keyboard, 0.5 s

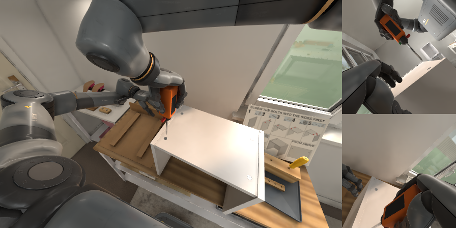R -13 239 286, 5 100 2, 73 -5 69, 34, tips 4 19 121, 25 67 125, 6 73 126, -14 61 121. L -71 408 419, 60 72 -35, -62 69 38, 62, tips 17 -7 124, 27 -86 125, 6 -86 124, -13 -40 67. Base. Head 22 45. Camera 1531, 0 71 71, 100 0 0

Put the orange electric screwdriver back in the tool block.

R> d6 r3 w3 x15 L> d1 f1 s1
